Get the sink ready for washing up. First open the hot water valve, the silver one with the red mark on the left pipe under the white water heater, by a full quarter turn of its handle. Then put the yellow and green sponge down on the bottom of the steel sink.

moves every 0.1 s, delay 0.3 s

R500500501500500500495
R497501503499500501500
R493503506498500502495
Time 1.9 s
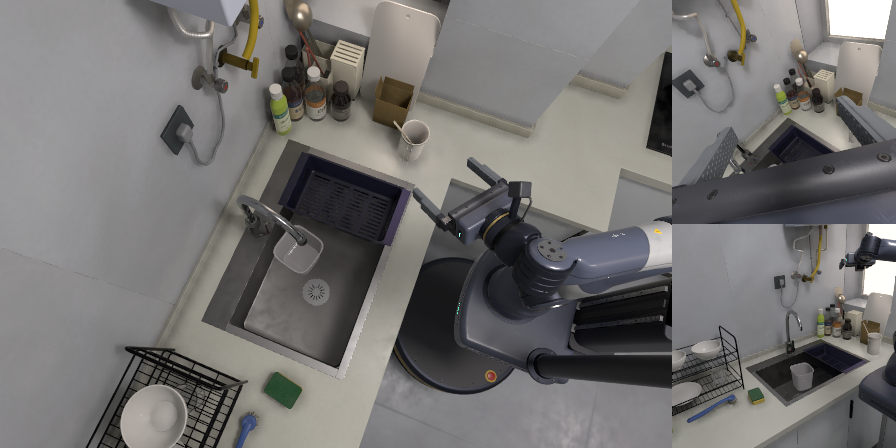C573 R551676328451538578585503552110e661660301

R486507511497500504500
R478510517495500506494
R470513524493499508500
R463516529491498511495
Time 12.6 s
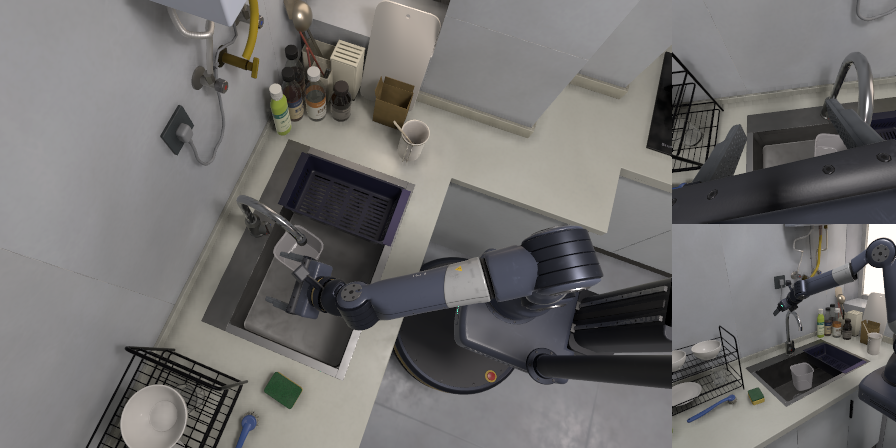C573 R470727290426559532528484595089e588658285

R501530455494504495500
R501532456495504495500
R501533459495504495500
R501535460495503495500
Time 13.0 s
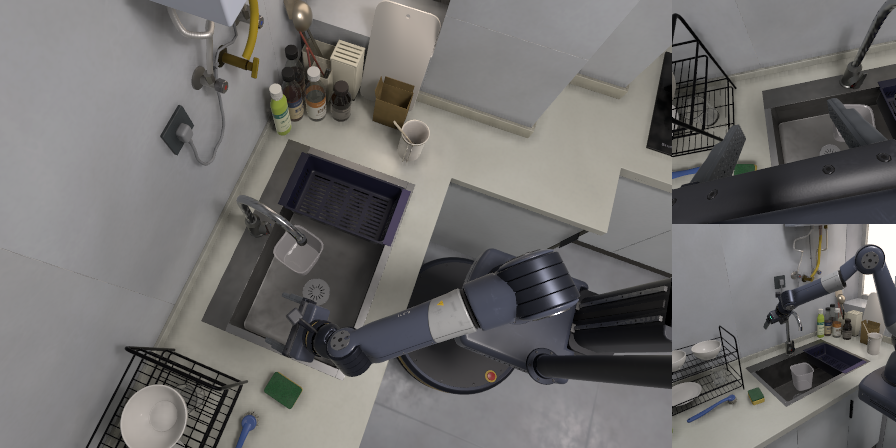C573 R471739269433567530532489594092e580663276

R501537462495504496500
R501540464495504496500
R501542466495504495500
R501544469495505495500
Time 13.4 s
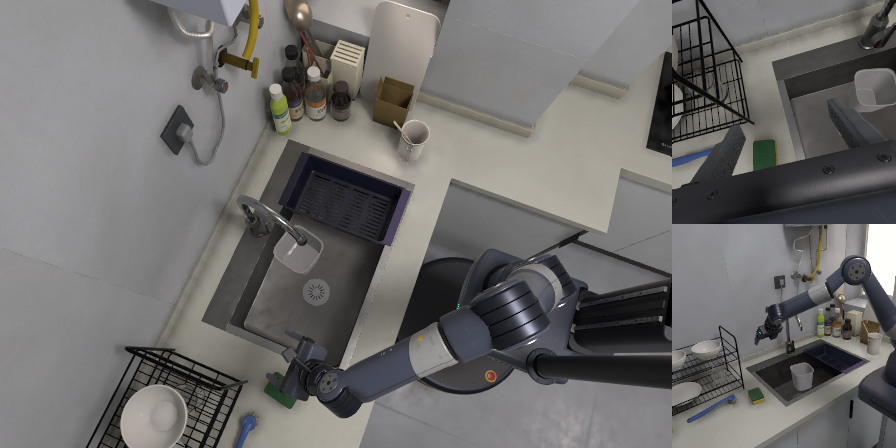C573 R471755247441575529538494592092e571672266

R501545473495505496500
R501542479496504497500
R502538484496504497500
R502531489497503497500
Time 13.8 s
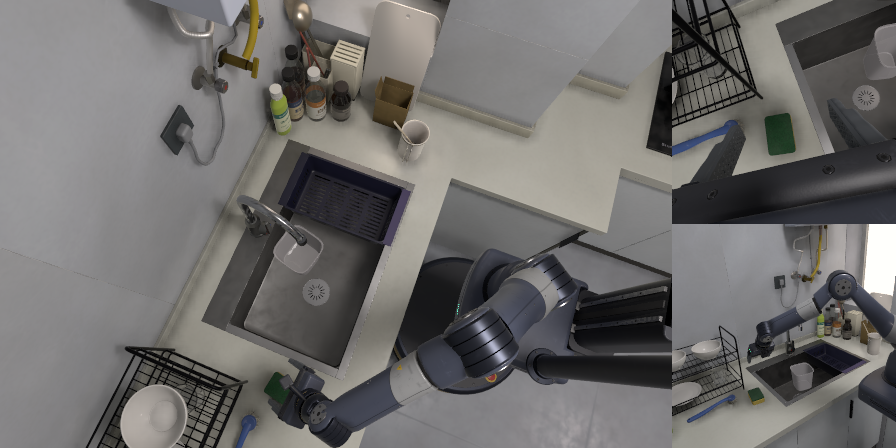C573 R471774232449581528544497590092e563684255

R501524493498502498500
R501516496498502499500
R501510497
R501505499
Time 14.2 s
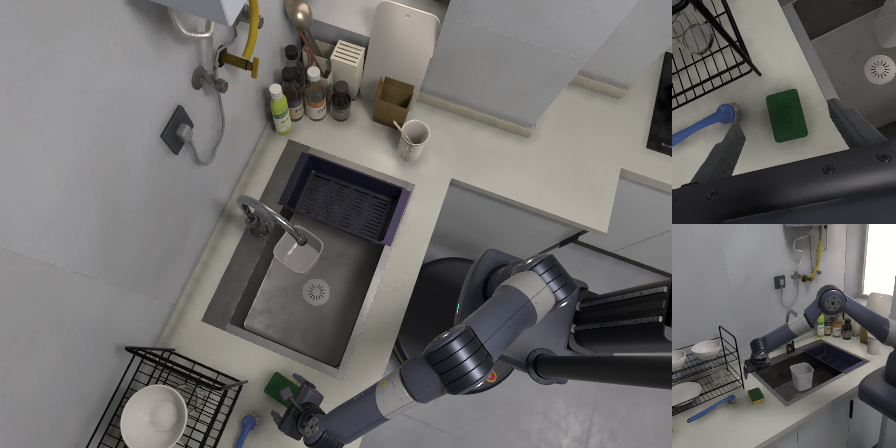C573 R471791224455585526550499587092e557696249

R501501501500500500500
hold
R501498501
hold
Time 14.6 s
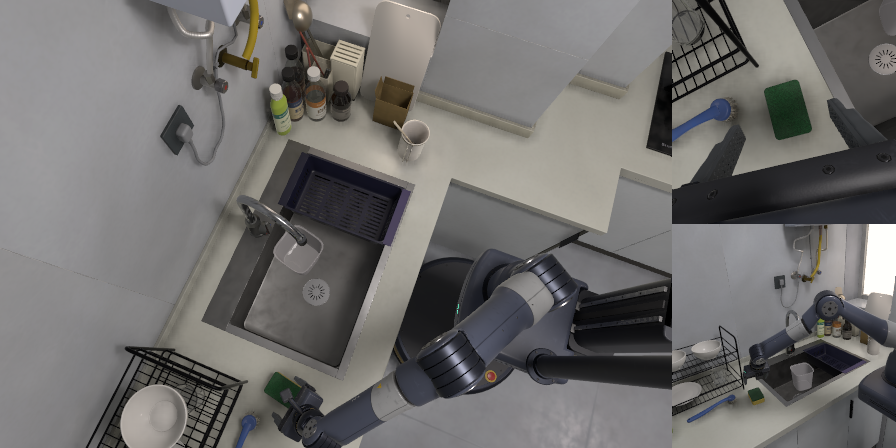C573 R472796222456586526551500586092e555700247

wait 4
R500503501
R499509501
R497519502
R496527502500500500497
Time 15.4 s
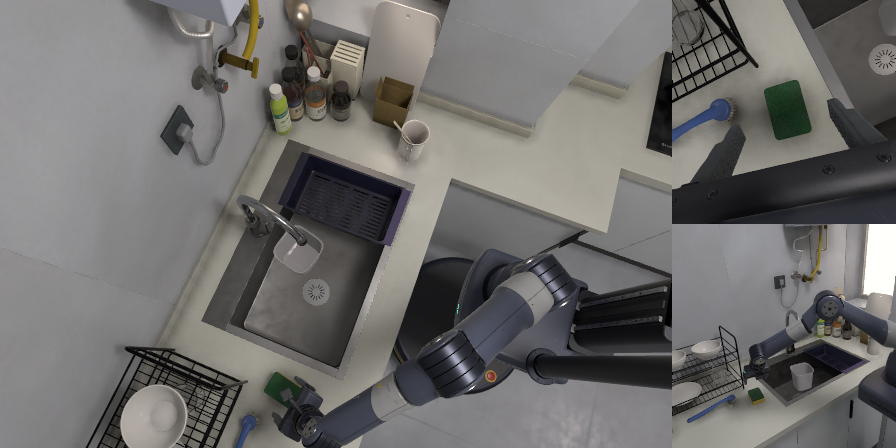C573 R471796223456586526551500586092e555700248

R494533503
R493535503
R494533504
R494528505500499500497
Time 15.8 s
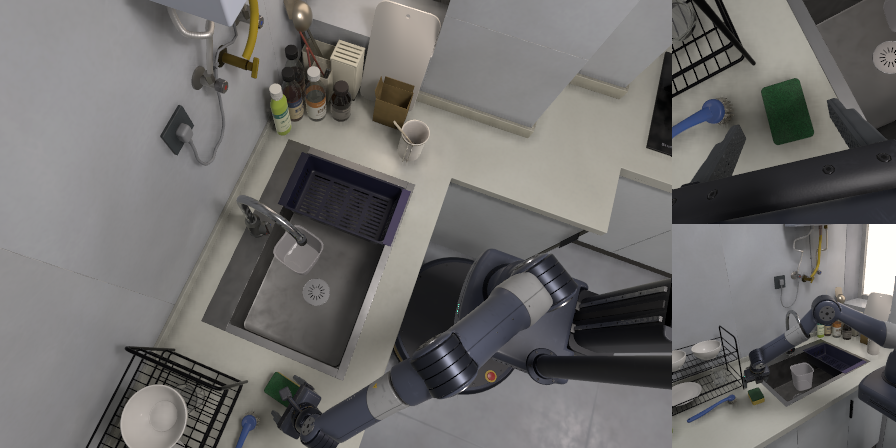C573 R470804223456586526551500586089e552705247

R495522505
R497517504
R498510502
R499506502
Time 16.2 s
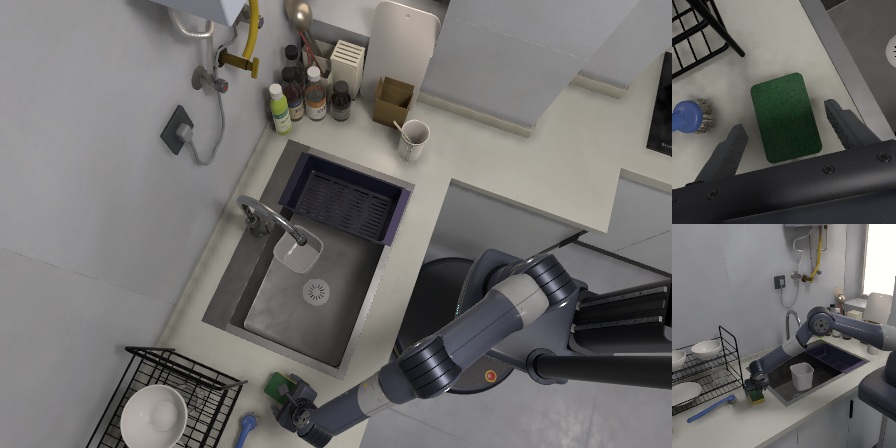C573 R466818224457586526551500586086e548717246

R500502501
R501500500500500500497
R501499500
R501499500500500500468
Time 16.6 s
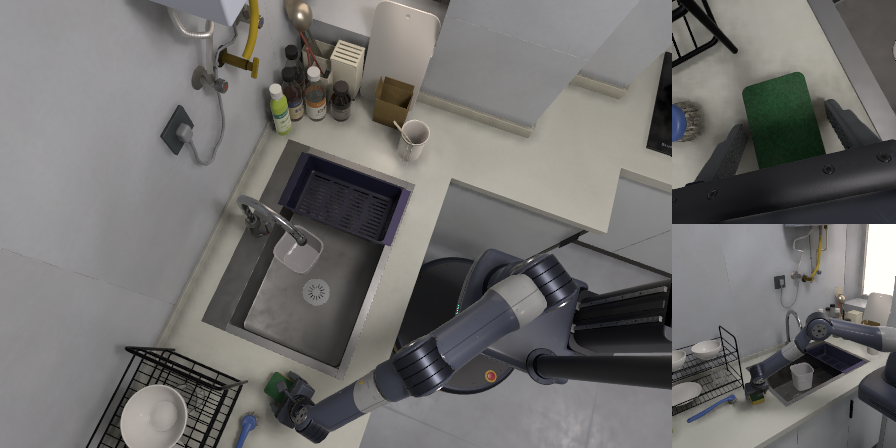C573 R465824225457586526551500586086e546722246

hold
hold
R501499501
hold
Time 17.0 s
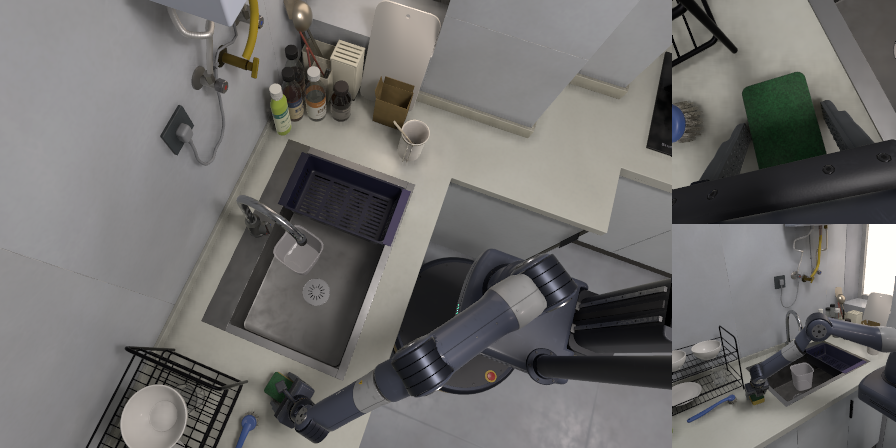C573 R465824225457586526551499586074e546722246

R501500501500500501497
hold
hold
hold
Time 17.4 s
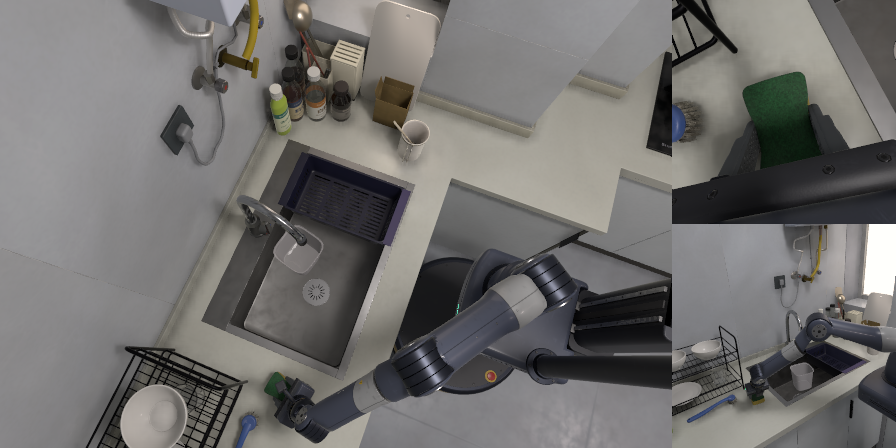C573 R465824225457586526551500586052e546722246

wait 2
R501495501
R501490501
R501483504
R501478506
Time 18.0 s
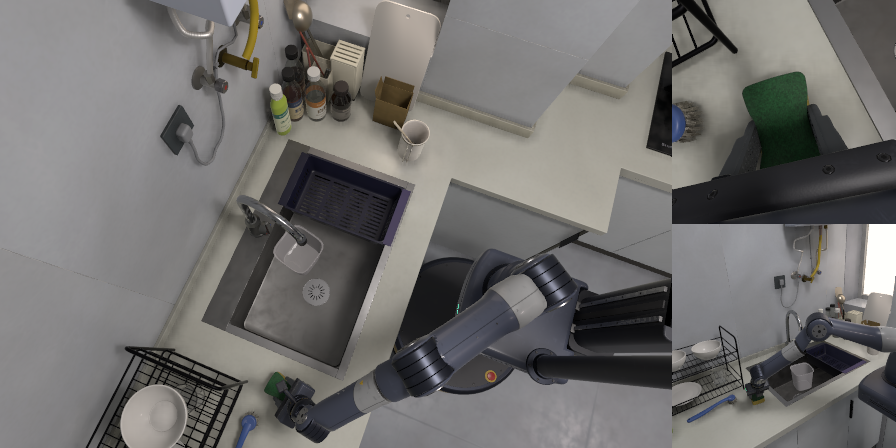C573 R465824225456586526551500586051e546722246

R502479509
R502483510
R502488509
R502493506
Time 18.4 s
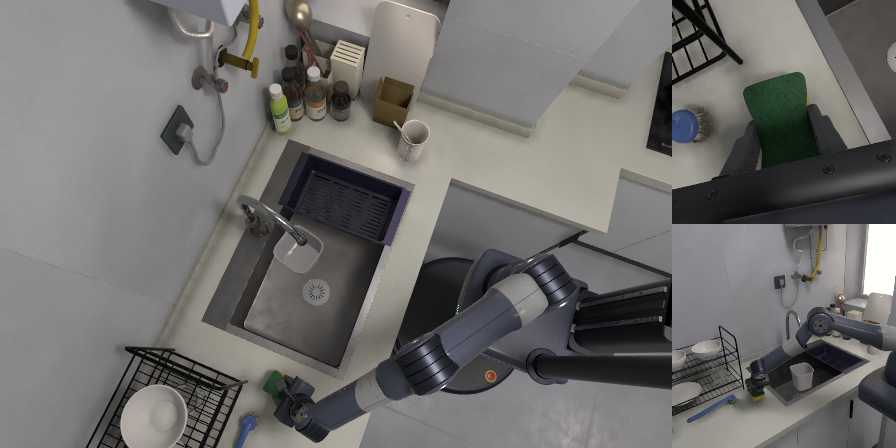C573 R465817227456586526551500586051e547716247

hold
R501499502
hold
hold
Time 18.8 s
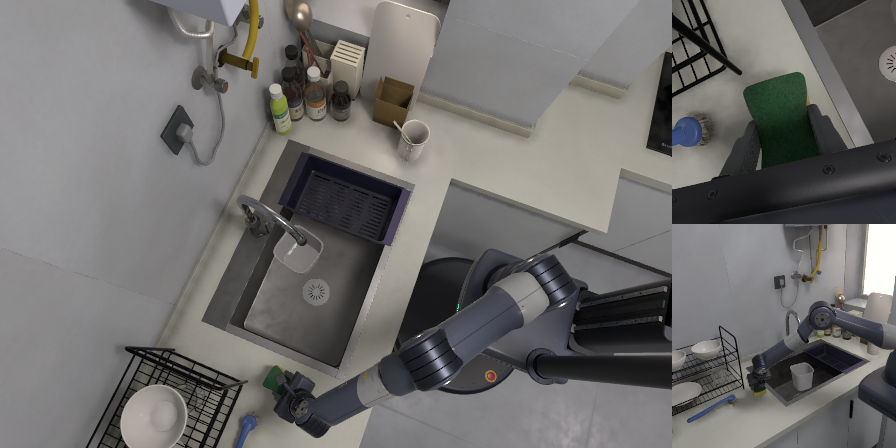C573 R465813230456586526551500586051e548711249

R502498505
R503497511
R504495521
R505494530499499500500
R507496540499499499500
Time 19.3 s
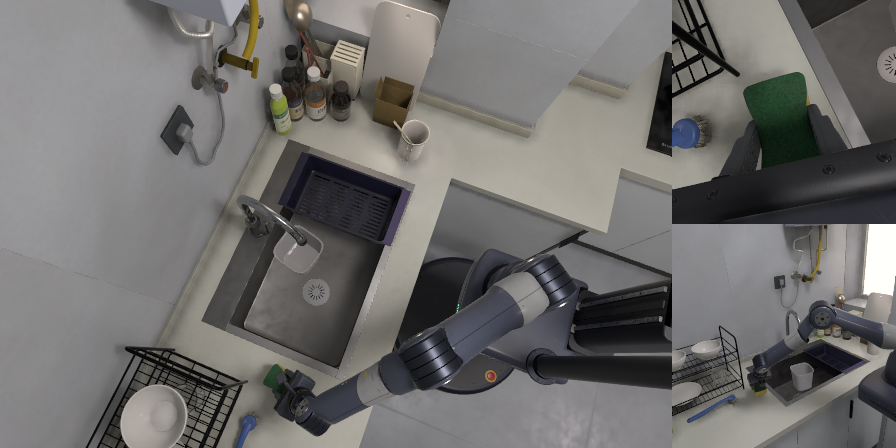C573 R466813232456586526551500586051e548711250

R508498547500499499500
R508502550500499499500
R508507550499499499500
R508515547499498499500
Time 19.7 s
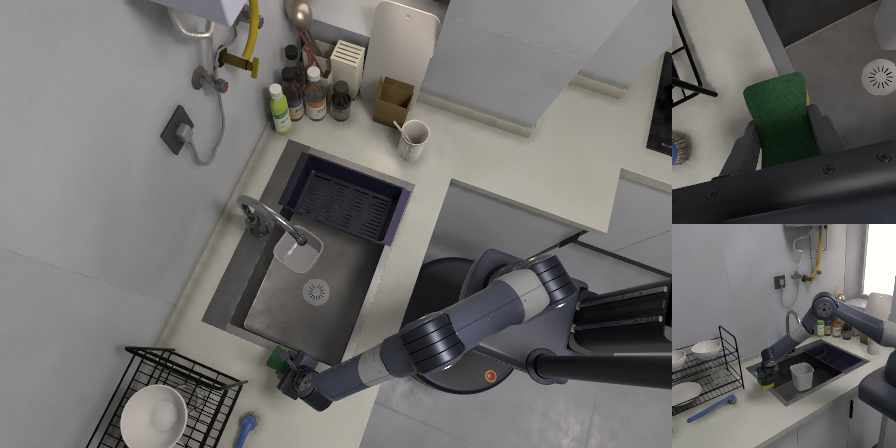C573 R467812246456586525550500587051e548704257

R508522545
R508530540
R507537533500499499500
R505543524
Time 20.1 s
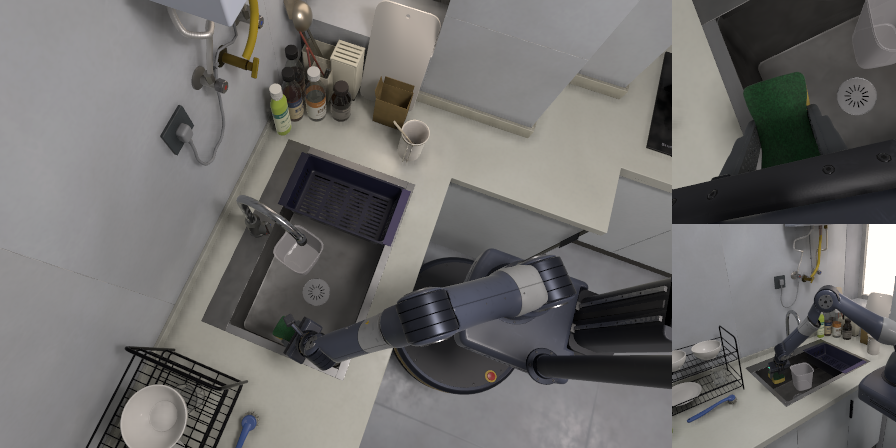C573 R470817267457587523547500588051e545699268

R504547517
R503548511
R503546507
R503543503
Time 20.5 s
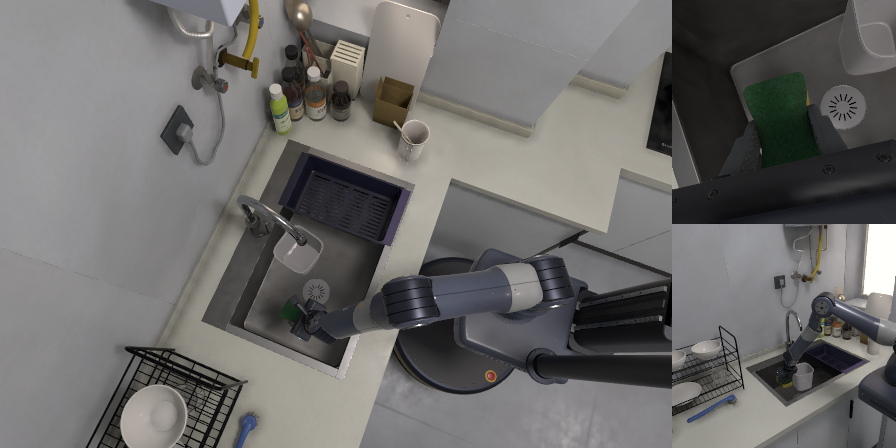C573 R471834280457588523547500588051e539709276

R502539501
R501535501
R501530501
R501526500
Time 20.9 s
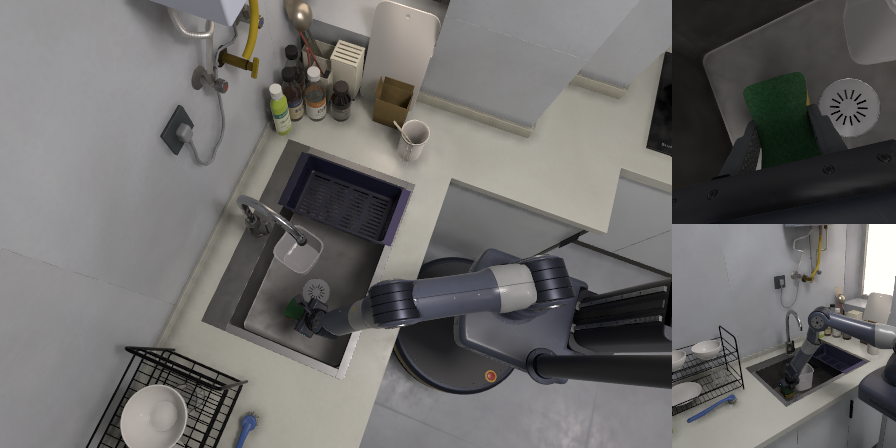C573 R472854283457587523547499588051e534726277

R501522500
R501517500
R501513500
R501509500
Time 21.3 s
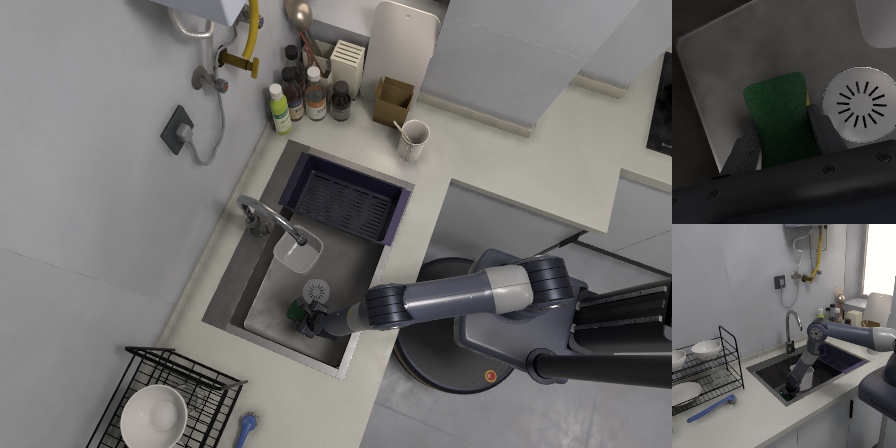C573 R472867283457587523547499588051e532739277

R501505500
R501502500
hold
hold
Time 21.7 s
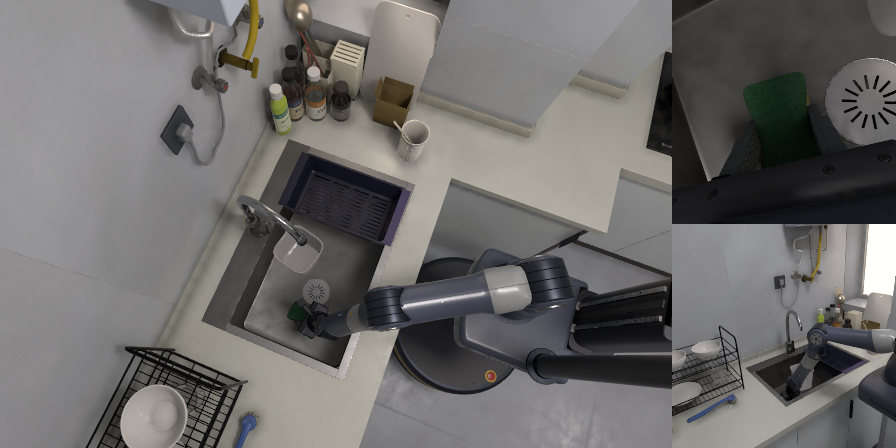C573 R472873283457587523547499588051e532746277

R501500501499500500523
hold
hold
hold
R500498500
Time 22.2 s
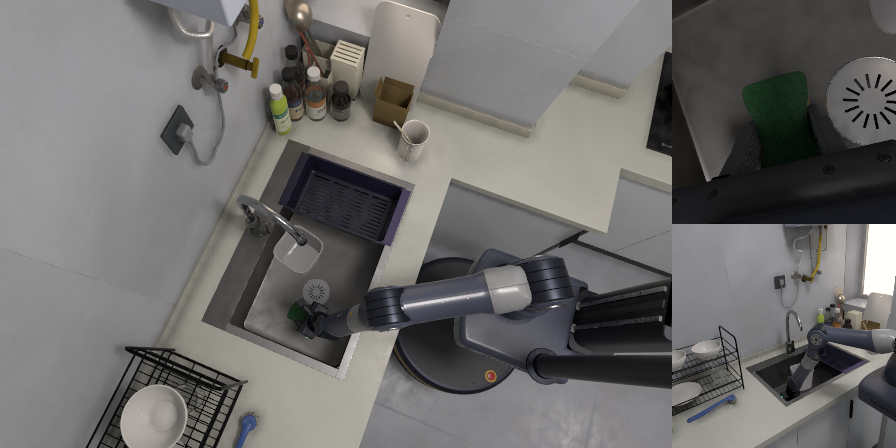C573 R472873283457587523547500588053e533746277

hold
R501498500500500500504
R501494500
R502489500500500500504
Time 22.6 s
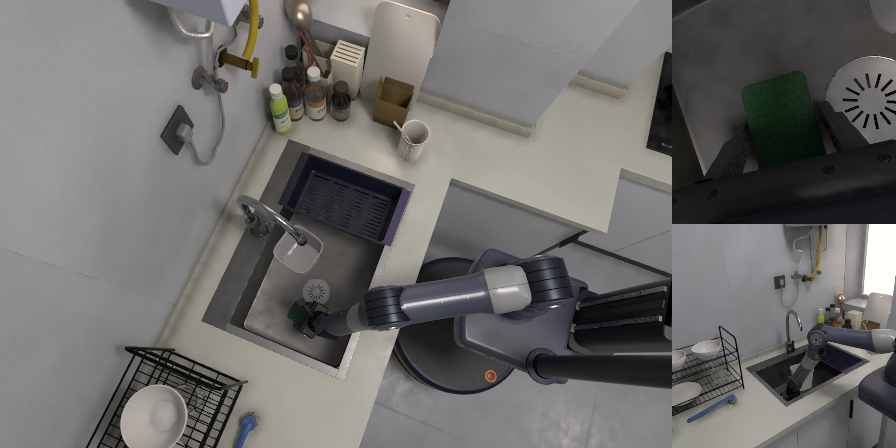C573 R472874283457588522547500588074e532747277

R503480500
R505472499500500500504
R506461498
R508455497500500500504
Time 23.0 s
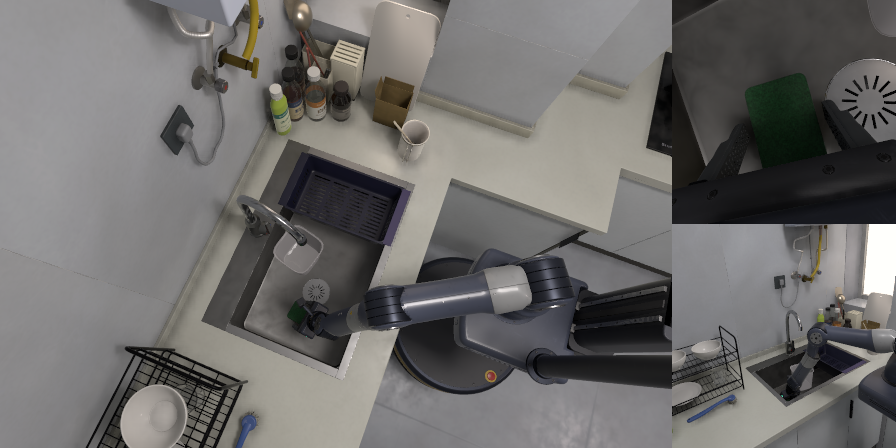C573 R472872283457588523547500588081e532744277

R509452497
R510451497
R511451496
R513451496
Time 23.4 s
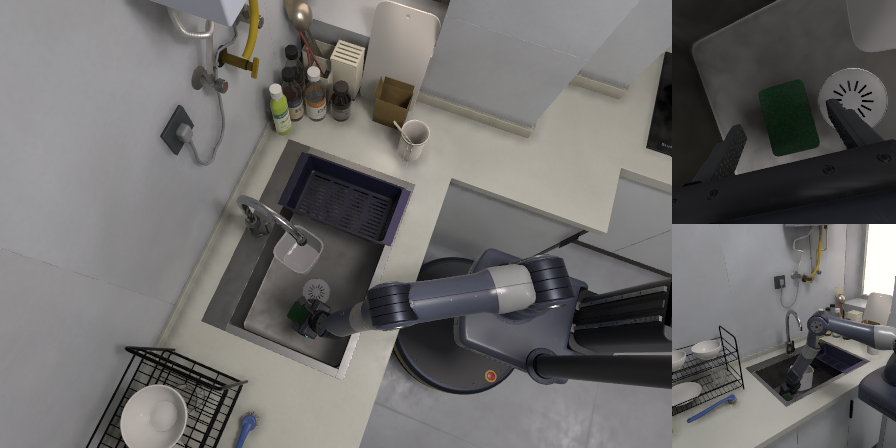C573 R474856282457587522547500588090e534728276

R514453495
R514455495500500500503
R514461495
R513466496
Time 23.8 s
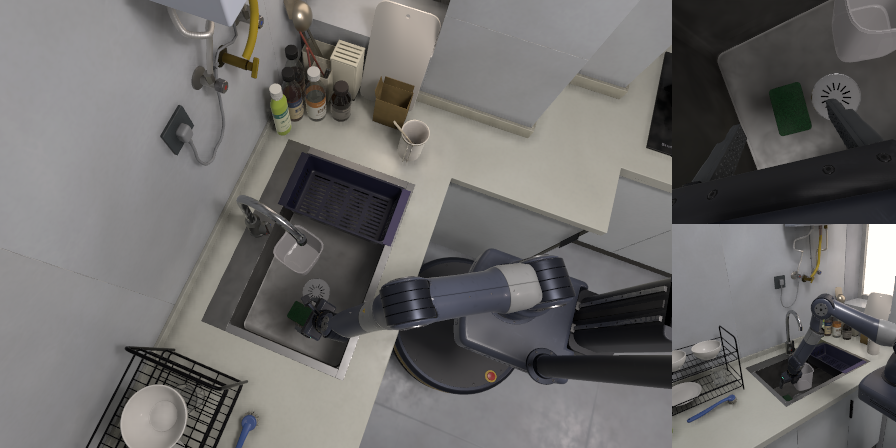C573 R479835280457587522547500588090e540708275

R512473496
R510480497
R507486498
R505491499
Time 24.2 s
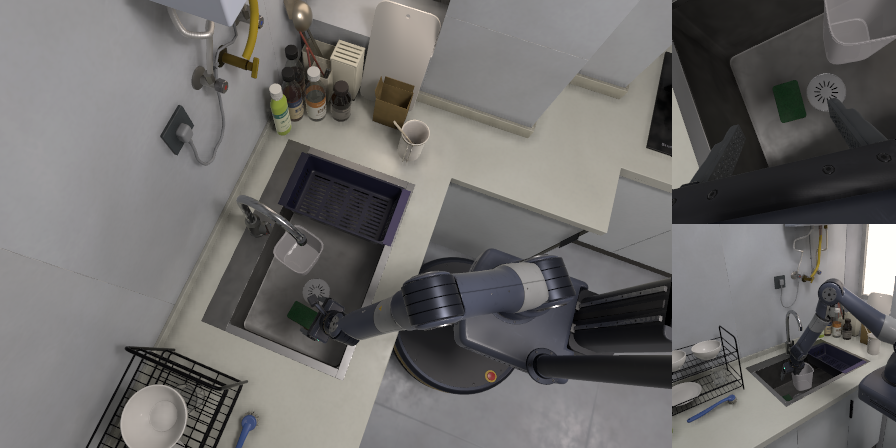C573 R485817278457587522547500588093e548692275

hold
hold
hold
hold
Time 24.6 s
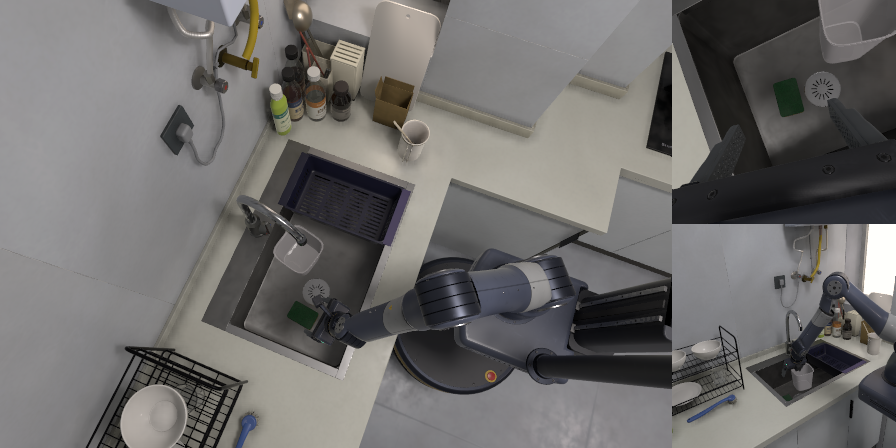C573 R488811276457588522547500588093e552687274

hold
hold
hold
hold
